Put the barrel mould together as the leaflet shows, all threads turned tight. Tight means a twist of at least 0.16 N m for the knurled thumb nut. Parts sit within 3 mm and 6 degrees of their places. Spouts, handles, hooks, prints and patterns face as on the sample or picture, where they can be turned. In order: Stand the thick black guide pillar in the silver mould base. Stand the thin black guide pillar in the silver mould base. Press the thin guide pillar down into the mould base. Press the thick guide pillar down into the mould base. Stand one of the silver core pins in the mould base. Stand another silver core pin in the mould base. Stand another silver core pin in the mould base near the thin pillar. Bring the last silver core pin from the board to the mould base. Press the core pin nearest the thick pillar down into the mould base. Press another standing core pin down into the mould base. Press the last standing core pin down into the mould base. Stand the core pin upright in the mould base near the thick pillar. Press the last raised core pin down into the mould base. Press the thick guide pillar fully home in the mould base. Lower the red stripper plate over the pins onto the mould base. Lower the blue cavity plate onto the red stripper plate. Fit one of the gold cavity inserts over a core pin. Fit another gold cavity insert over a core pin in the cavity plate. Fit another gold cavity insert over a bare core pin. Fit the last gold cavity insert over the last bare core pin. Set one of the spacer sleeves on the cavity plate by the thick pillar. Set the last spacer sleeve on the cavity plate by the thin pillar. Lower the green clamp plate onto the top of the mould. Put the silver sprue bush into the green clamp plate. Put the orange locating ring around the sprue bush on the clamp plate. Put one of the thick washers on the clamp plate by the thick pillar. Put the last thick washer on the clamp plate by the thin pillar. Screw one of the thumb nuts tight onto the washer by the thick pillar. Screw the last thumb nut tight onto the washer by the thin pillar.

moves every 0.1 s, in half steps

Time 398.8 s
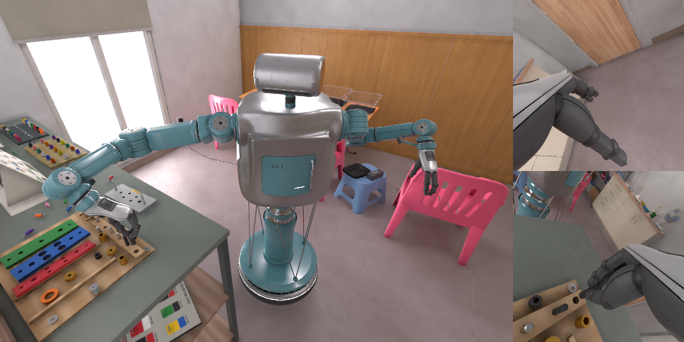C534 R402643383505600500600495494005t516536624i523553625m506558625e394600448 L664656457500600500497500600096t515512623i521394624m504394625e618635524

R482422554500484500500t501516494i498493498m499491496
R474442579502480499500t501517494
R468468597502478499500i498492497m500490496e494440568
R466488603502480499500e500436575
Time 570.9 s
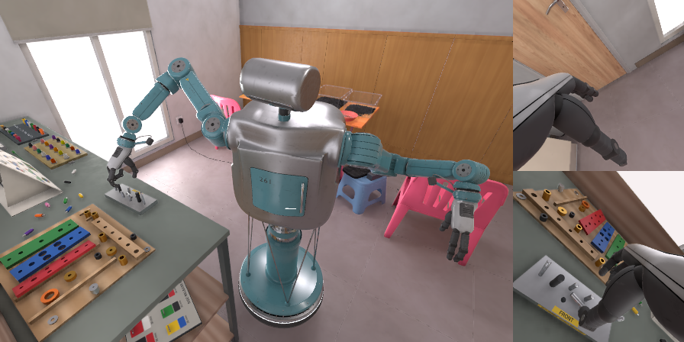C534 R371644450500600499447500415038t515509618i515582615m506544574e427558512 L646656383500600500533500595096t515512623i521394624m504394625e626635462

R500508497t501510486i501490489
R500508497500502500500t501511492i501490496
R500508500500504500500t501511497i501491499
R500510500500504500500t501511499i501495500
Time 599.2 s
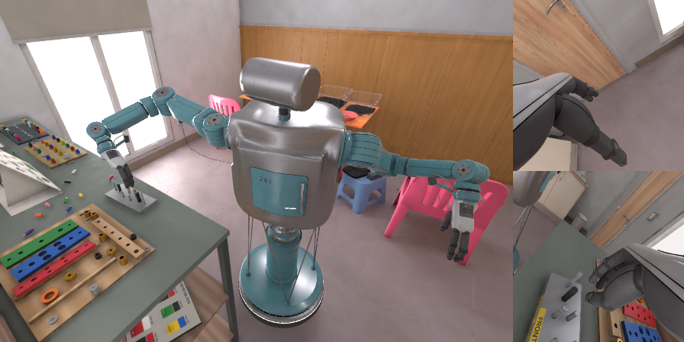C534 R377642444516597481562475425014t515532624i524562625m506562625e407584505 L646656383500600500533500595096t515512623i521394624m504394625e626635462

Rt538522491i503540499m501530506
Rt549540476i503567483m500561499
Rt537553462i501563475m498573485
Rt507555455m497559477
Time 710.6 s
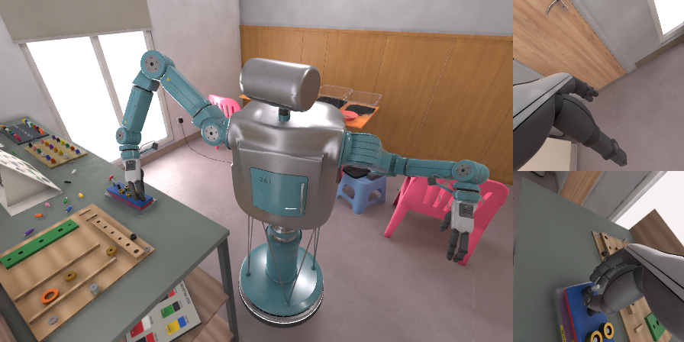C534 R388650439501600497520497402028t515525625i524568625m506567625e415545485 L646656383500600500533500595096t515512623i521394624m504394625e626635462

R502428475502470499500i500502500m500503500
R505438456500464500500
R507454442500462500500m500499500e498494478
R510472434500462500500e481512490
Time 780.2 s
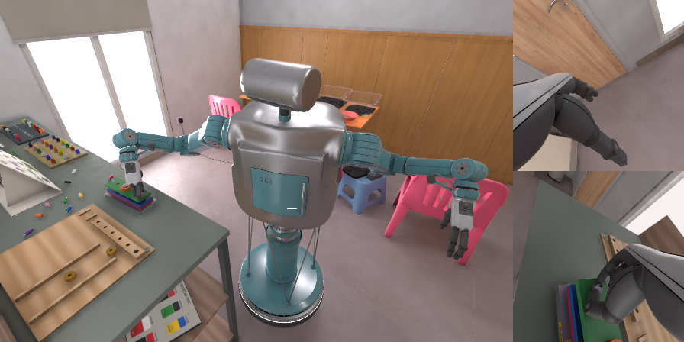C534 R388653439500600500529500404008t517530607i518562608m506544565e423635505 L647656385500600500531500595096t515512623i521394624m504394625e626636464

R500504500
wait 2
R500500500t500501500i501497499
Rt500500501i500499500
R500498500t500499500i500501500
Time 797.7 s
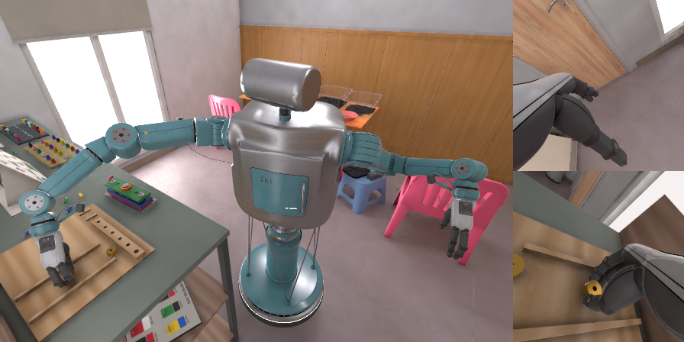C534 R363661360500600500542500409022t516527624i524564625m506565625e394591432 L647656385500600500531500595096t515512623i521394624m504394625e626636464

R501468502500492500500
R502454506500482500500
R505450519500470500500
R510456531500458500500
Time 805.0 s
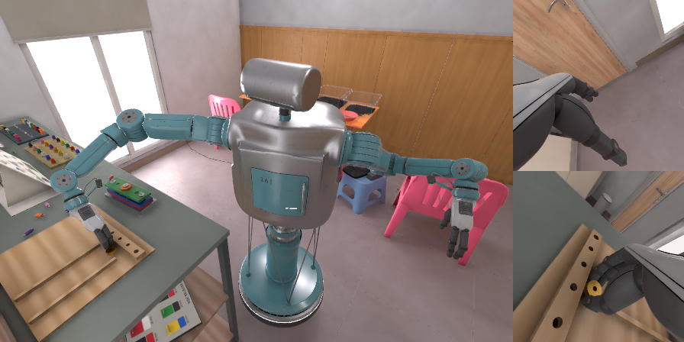C534 R373662392500600500573500432025t515526624i524566625m506566626e390590461 L647656385500600500531500595096t515512623i521394624m504394625e626636464

Rt500502500i500499500m500499500
Rt501509498i499497499m500497498
Rt501514497i499497498m500494498
Rt501510498i499497499m500495499
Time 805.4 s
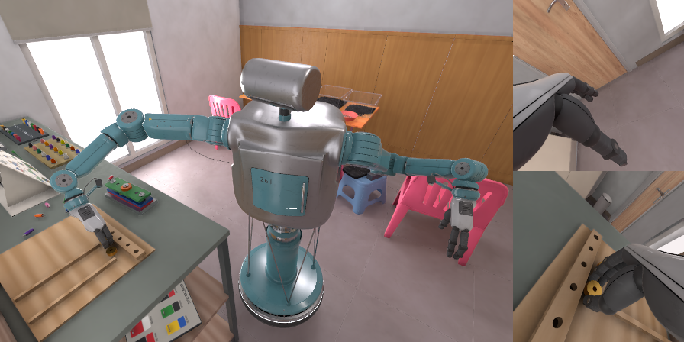C534 R373662392500600500573500432023t515527624i524565625m507565625e390590461 L647656385500600500531500595096t515512623i521394624m504394625e626636464

Rt501510498i499496499m500495499
Ri499495499
hold
Rm499494498
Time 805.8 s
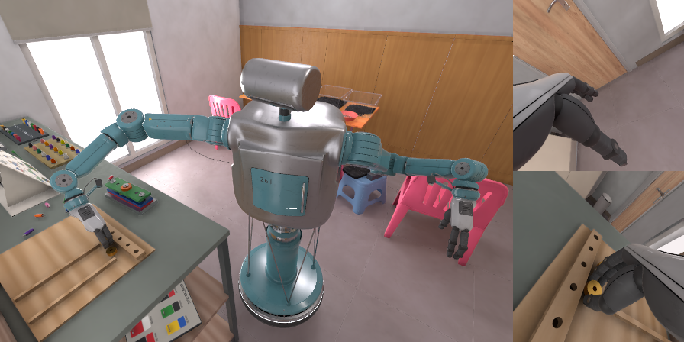C534 R373662392500600500573500432023t515527624i524565625m507565625e390590461 L647656385500600500531500595096t515512623i521394624m504394625e626636464

hold
Re498492494
Rt500511498e498484491
Re501480486
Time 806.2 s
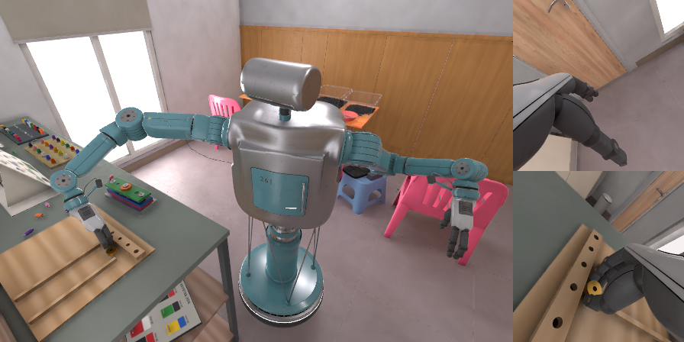C534 R373662392500600500573500432023t515527624i524565625m506565625e390589460 L647656385500600500531500595096t515512623i521394624m504394625e626636464

Re503478487 Le502500499
Rt500511497e502476483
R500498500e503476485
R500492500e501488494
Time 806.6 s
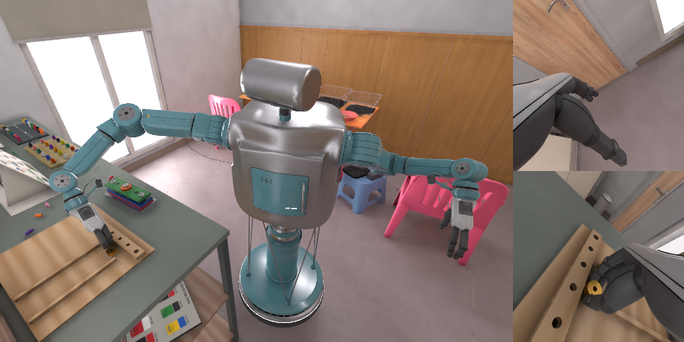C534 R373662392500600500573500432023t515527624i524565625m506565625e390584458 L647656385500600500531500595096t515512623i521394624m504394625e626636464

R500484500t501512496i499494498e502496509
R501468502m500494497
R501456504
R504460515502502499500
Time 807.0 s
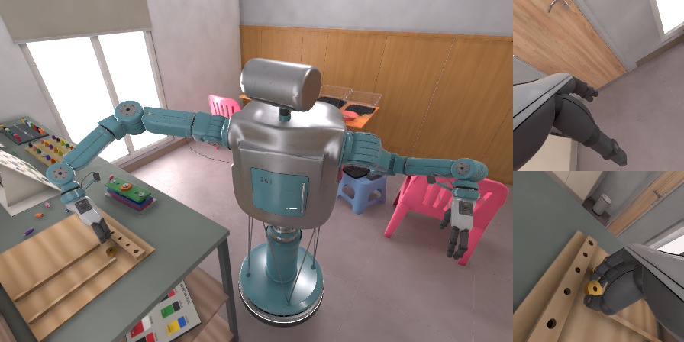C534 R373655393500600500573500432022t515527624i524564625m506565625e391583461 L647656385500600500531500595096t515512623i521394624m504394625e626636464

R506470523t500513497
R507474528t501514497m500493498
R509476526e505522543
R509476526500498500500t501514496i499494498e505518537 Le502498499
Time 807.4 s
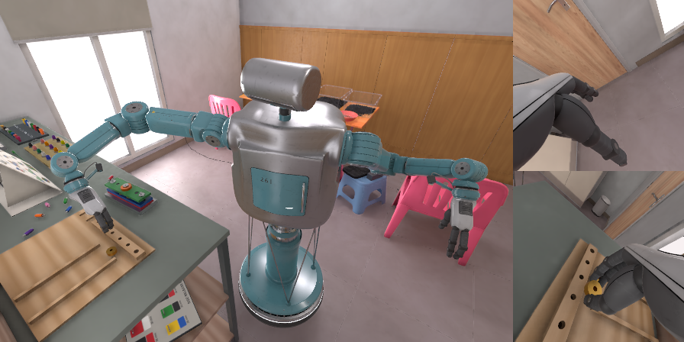C534 R375649399500600500573500432022t515528624i524565625m506565625e391586470 L647656385500600500531500595096t515512623i521394624m504394625e626636464

R511478532500488500500
R515482540500478500500
R515484543500470500500
R513488541500466500500
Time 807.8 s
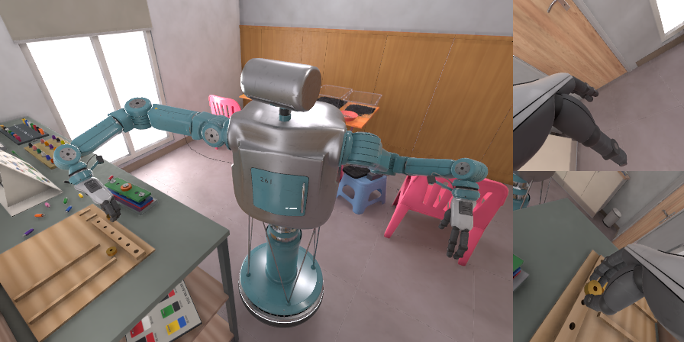C534 R378645407500600500584500445022t515528624i524565625m506565625e393584475 L647656385500600500531500595096t515512623i521394624m504394625e626636464

R512492537500462500500
R511494535502462499500
R510494534502464499500
R511494532500464500500
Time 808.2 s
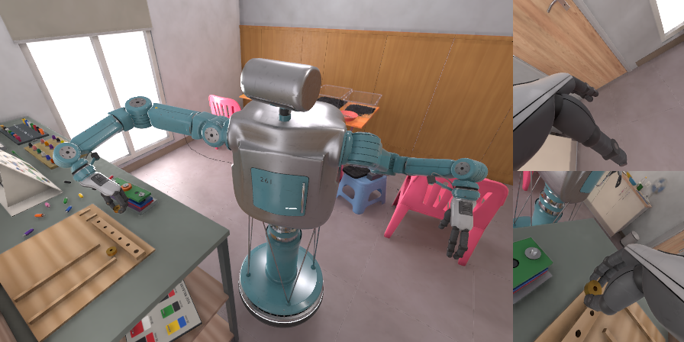C534 R380644413500600500594500467022t515528624i524565625m506565625e393583475 L647656385500600500531500595096t515512623i521394624m504394625e626636464

R511492532500462500500
R510494531502462499500
R509494529502464499500
R510494531500464500500
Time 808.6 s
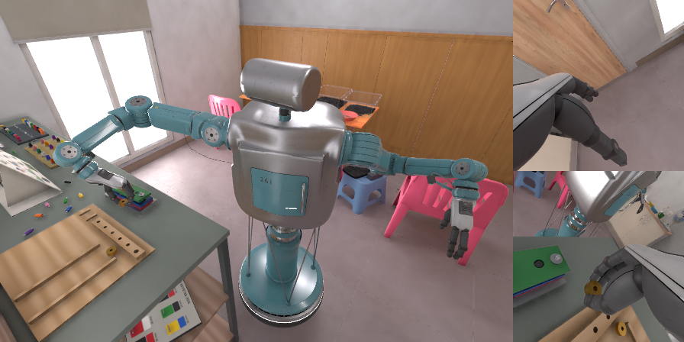C534 R382643420501600500600499494022t515528624i524565625m506565625e393583475 L647656385500600500531500595096t515512623i521394624m504394625e626636464

R511494532500464500500e504480502
R511494532502464499500e504476499
R510494531502464499500e506474501
R510494531500462500500e507478505
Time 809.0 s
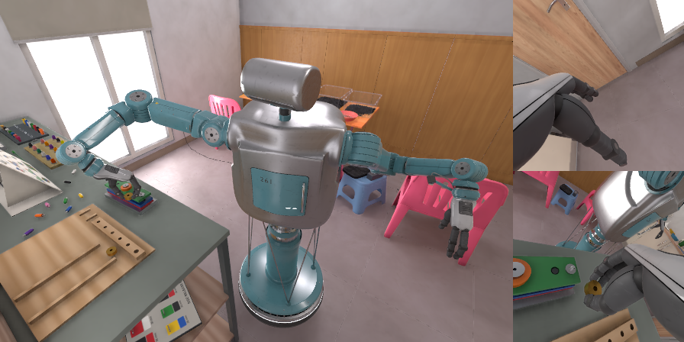C534 R384641427501600500597499524022t515528624i524565625m506565625e394578476 L647656385500600500531500595096t515512623i521394624m504394625e626635464

R511496532500462500500e508478506
R511496532500464500500
R511496535502464499500
R512498537502464499500
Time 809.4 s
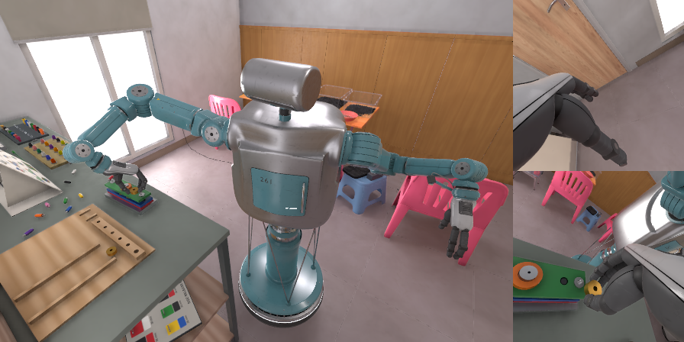C534 R387641435501600501587499549022t515528624i524565625m506565625e396573478 L647656385500600500531500595096t515512623i521394624m504394625e626636464

R511504532500468500500
R510510528500472500500
R505510519500482500500
hold
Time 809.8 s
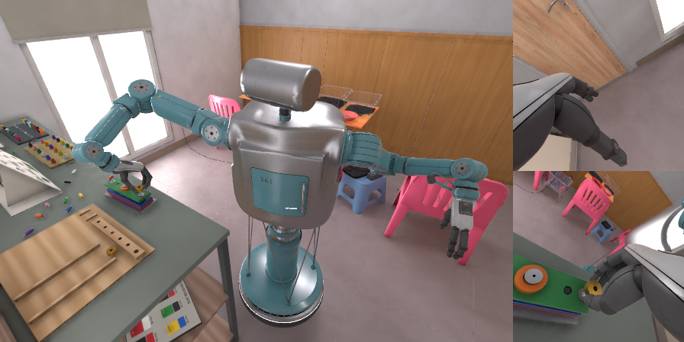C534 R388642440501600501577499564022t515528624i524565625m506565625e397570480 L647656385500600500531500595096t515512623i521394624m504394625e626636464

hold
hold
R499504498500500497500
R496508498t500513497m500492497
R496510498499500498500
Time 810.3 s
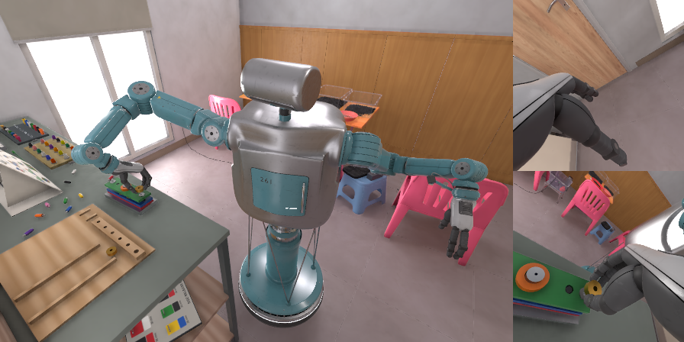C534 R388643439502600501577498564022t515528624i524565625m506565625e397571479 L647656385500600500531500595096t515512623i521394624m504394625e626636464

R500510500
R500512500
R500514500
R500510500
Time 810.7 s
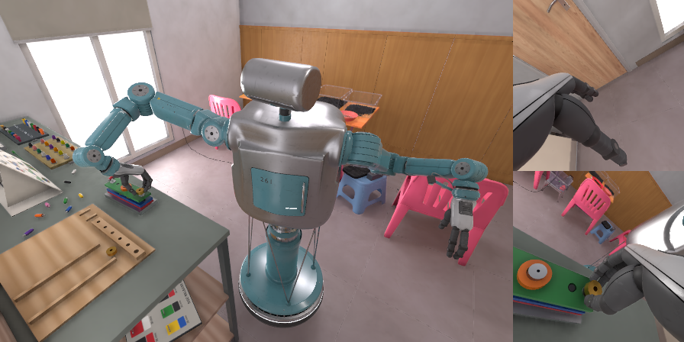C534 R388646439502600500577498564022t514528624i524564625m506565625e396573479 L647656385500600500531500595096t515512623i521394624m504394625e626636464

hold
hold
R499500498500512500500
R500500500502532499500
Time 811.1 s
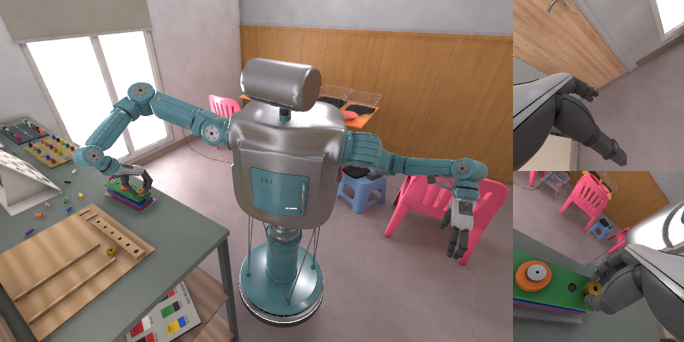C534 R388646439502600500581498559022t514528624i524565625m506565625e397573479 L647656385500600500531500595096t515512623i521394624m504394625e626636464

R500502500502566499500
R500502500503596500500t501512497i499495499m500493497e518468519
R500500500503610500500
R499500498503612500500e533470546
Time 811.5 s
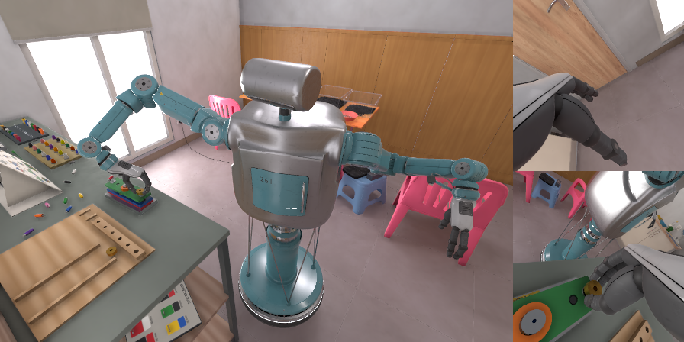C534 R388646440502600500600498503022t514528624i524565625m506565625e400567483 L647656385500600500531500595096t515512623i521394624m504394625e626636464

R499502498503612500500e538492570
R500502500503612500500t500511497e546508587
R500502500501612502500e557514593
R500502500503612500500t500511497e564514590
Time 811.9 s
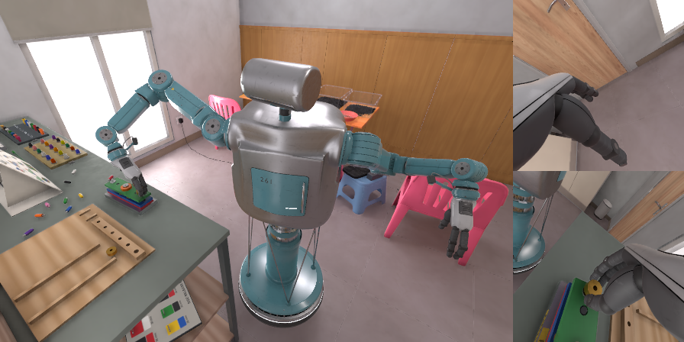C534 R388647440502600501562499421022t515528624i524565625m506565625e410567500 L647656385500600500531500595096t515512623i521394624m504394625e626636464

R500502500503612500500t500512497i499493499m500492497e569512580
R500504500503612500500t500513496i499493498e570496562
R499502498501610502500
R499502498501604502500i499494498
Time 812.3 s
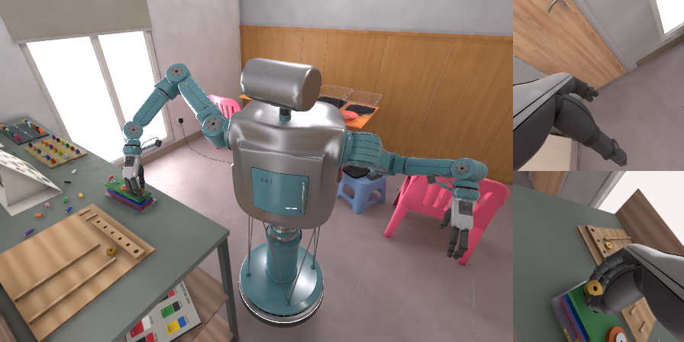C534 R388647439502600500485500401022t514528624i524564625m506565625e424564512 L647656385500600500531500595096t515512623i521394624m504394625e626636464

R500502500501566502500t501514496
R500502500500526500500t501516495i499493498m500491496
Rt502518495
Ri499492498
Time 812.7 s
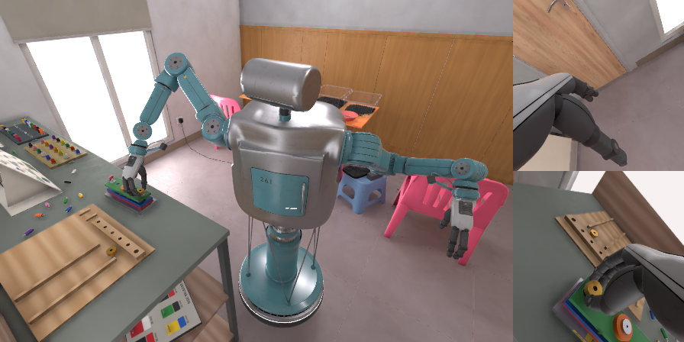C534 R388647439502600500465500406022t514528624i524564625m507565624e427553507 L647656385500600500531500595096t515512623i521394624m504394625e626636464

Rt501515496i499493498m499492497
R501500494501494502500t500506499i500498499m500497499
R503498487501488504500t500499500i500501500m500501500
R506500479501482504500t500499500i500502500
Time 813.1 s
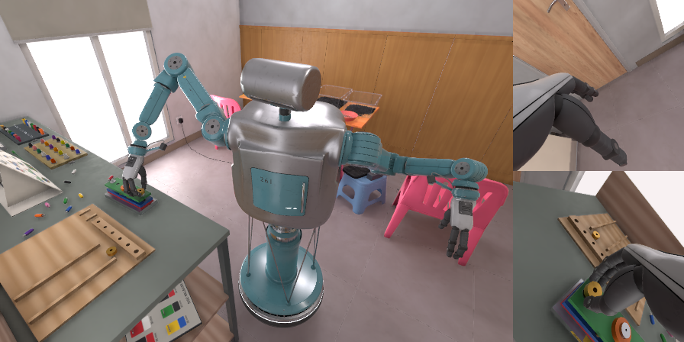C534 R389646438501600500470501405026t513524624i524564625m507565624e426553507 L647656385500600500531500595096t515512623i521394624m504394625e626636464

R511500473498476501500t501500499i500503500m500503500
R513500469498474501500t501502499i500504500m500503500
R509500467498474501500t500503499i500504500m500504500
R497500466500474500500t498506499
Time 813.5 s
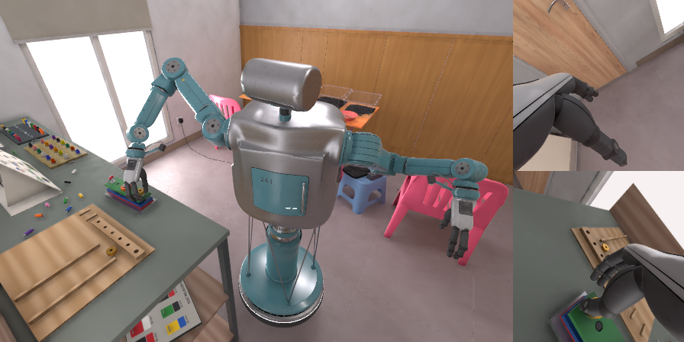C534 R392646432501600500487500401035t518519624i524568625m507569624e423557507 L647656385500600500531500595096t515512623i521394624m504394625e626636464

R484500469500474500500t496506499
R475500482498472501500t493506499i500501500m500501500
R467502498498472501500t490504499
R474502516500472500500t492498499
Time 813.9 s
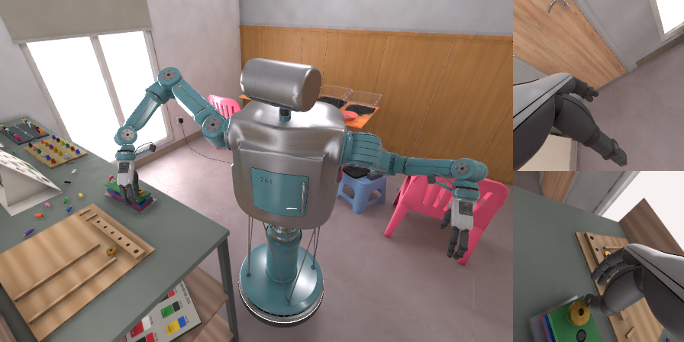C534 R387646429501600500506500400026t513529622i524570625m507570624e417566507 L647656385500600500531500595096t515512623i521394624m504394625e626636464

R486502527500472500500t495495500
R500502531500474500500t498493501
R513502531500474500500t500492501
R528500524500474500500t503493502
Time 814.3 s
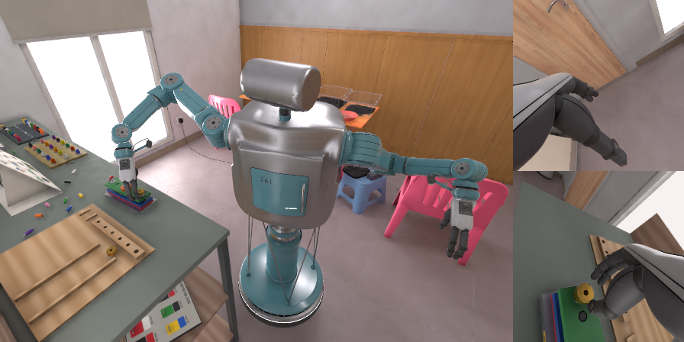C534 R387647436500600500526500403033t507521623i524570625m507570624e417572510 L647656385500600500531500595096t515512623i521394624m504394625e626636464

R534500513500474500500t506496501
R538500499502474499500t508500501
R535502486502474499500t508505500
R525502474500476500500t506508500
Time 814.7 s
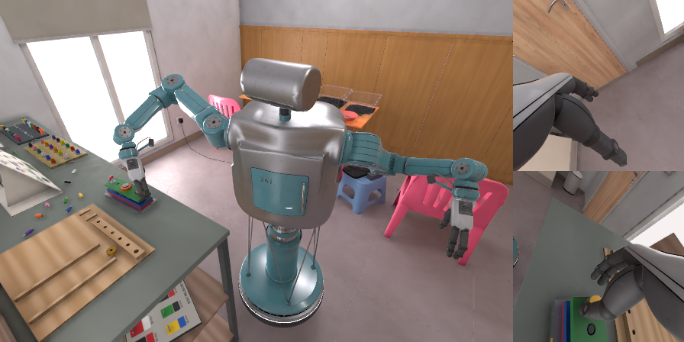C534 R395647436500600501544500410041t517514624i524570625m507570624e417573511 L647656385500600500531500595096t515512623i521394624m504394625e626636464

R512500467498474501500t502511500
R493502470500474500500t498510499
R480502475500474500500t494508499
R482502478498474501500t492502500
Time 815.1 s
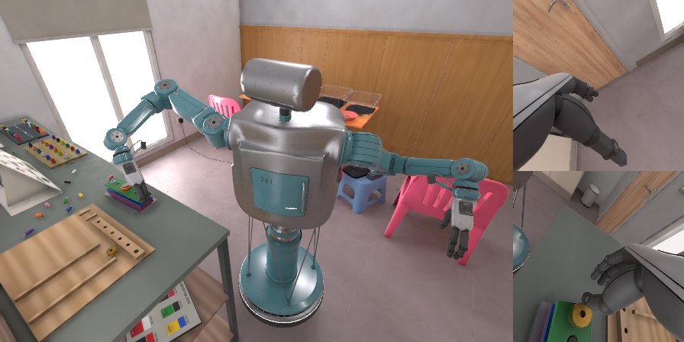C534 R394647430500600501559500420026t518529623i524570625m507570624e411576506 L647656385500600500531500595096t515512623i521394624m504394625e626636464

R493500482498474501500t492497500
R492500491500474500500t495496500i500501500m500501500
R483500501500474500500t499496501m500501501
R476500512500474500500t502496501i500502501m500502501
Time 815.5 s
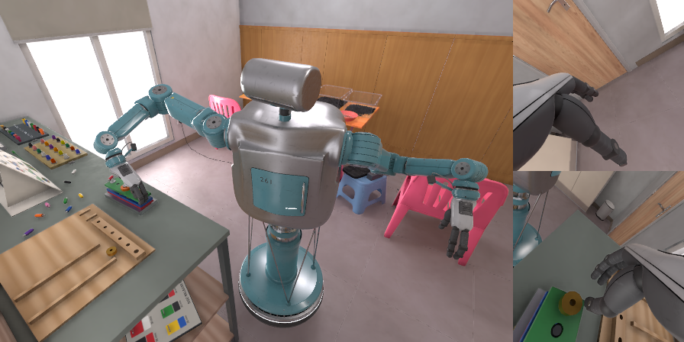C534 R391647429500600500574500433032t513524624i524571625m507571625e406580501 L647656385500600500531500595096t515512623i521394624m504394625e626636464

R475500520500474500500
R482500528500476500500
R488500533500476500500
R498500535500474500500
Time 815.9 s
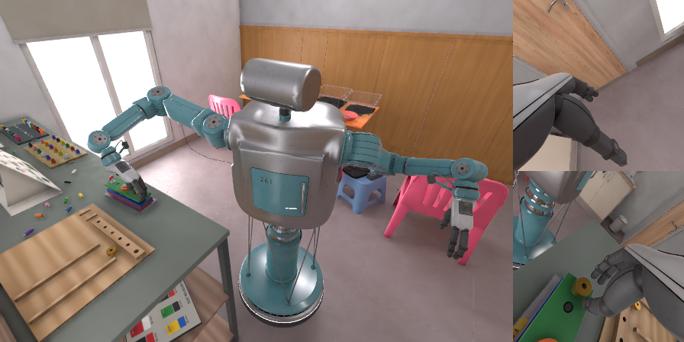C534 R388647435500600500585499448035t515522624i524572626m507572625e404581500 L647656385500600500531500595096t515512623i521394624m504394625e626636464

R505500535500474500500
R505500525501484502500
hold
hold
hold
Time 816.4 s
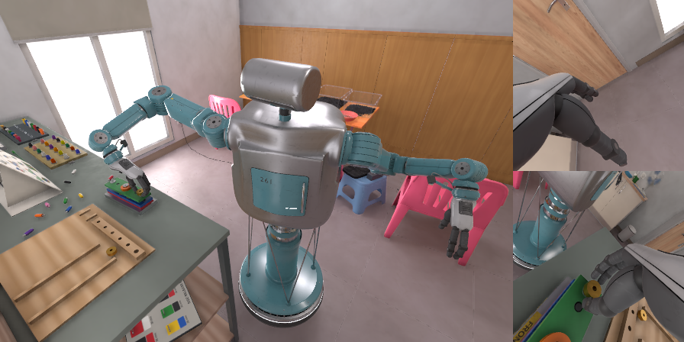C534 R388647439500600500590500456035t515522624i524572626m507572625e405581501 L647656385500600500531500595096t515512623i521394624m504394625e626636464

R507500499502496499500
R514500501502490499500
R519500505500484500500
R525500508499480498500
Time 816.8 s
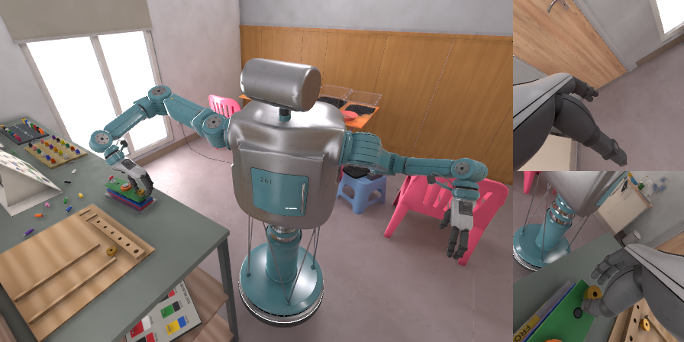C534 R391647440500600500593500464039t515518625i524572626m507572625e405581501 L647656385500600500531500595096t515512623i521394624m504394625e626636464

R530500508499480498500
R532500504500480500500
R532500494500478500500t499507500
R527500485500478500500t497508499
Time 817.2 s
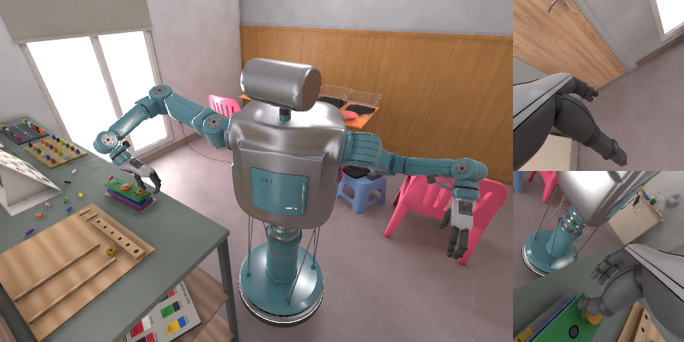C534 R398647441500600501598500478037t520520625i524572626m507572625e406580501 L647656385500600500531500595096t515512623i521394624m504394625e626636464

R515500474499478498500t495507499
R502500467499478498500t492504499
R485500473500478500500t492499500
R476502484500478500500t494496501
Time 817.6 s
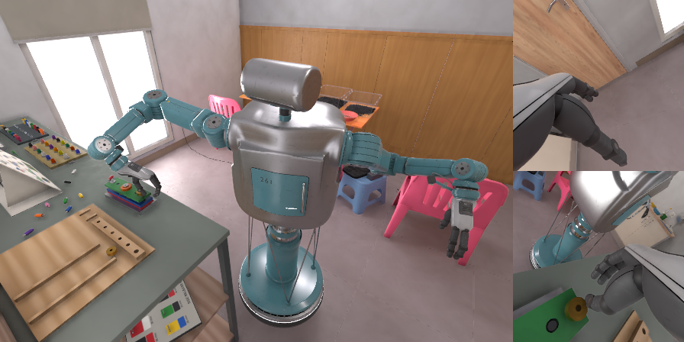C534 R397647436500600500600500494028t513529623i524572626m507572625e401583496 L647656385500600500531500595096t515512623i521394624m504394625e626636464

R470502499500478500500t497494501
R469502510500478500500t500492501
R477502522500478500500t503492501
R486500530500478500500t505494501
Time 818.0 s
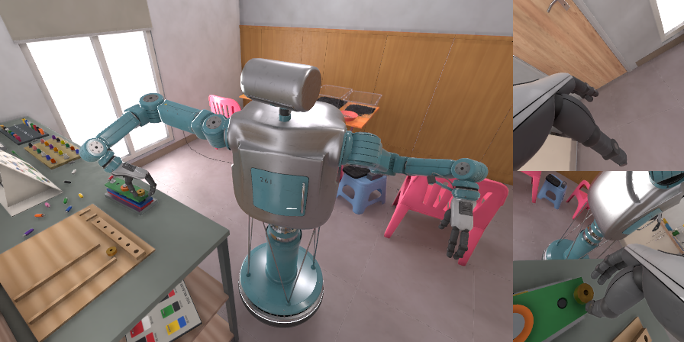C534 R392647438501600500599499511038t508519624i524572626m507572625e399585492 L647656385500600500531500595096t515512623i521394624m504394625e626636464

R495500535500480500500t507497501
R507502536500480500500t508502501
R520502527502480499500t507505500
R528502518502478499500t505508500
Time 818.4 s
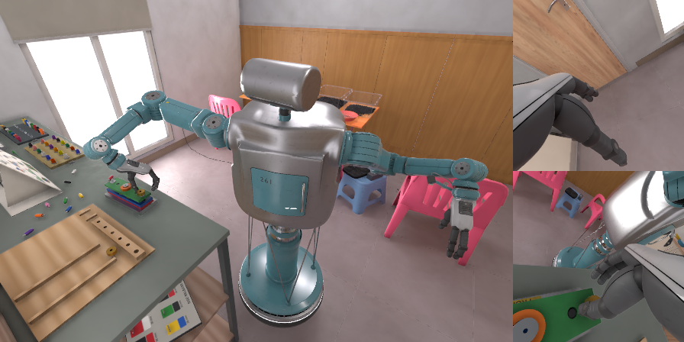C534 R392647444500600500597500523045t516512625i524572626m507572625e400584494 L647656385500600500531500595096t515512623i521394624m504394625e626636464

R531502506502478499500t502511499
R532500494500478500500t499513499
R526500481500478500500t496516498
R518500472500478497500t494518498
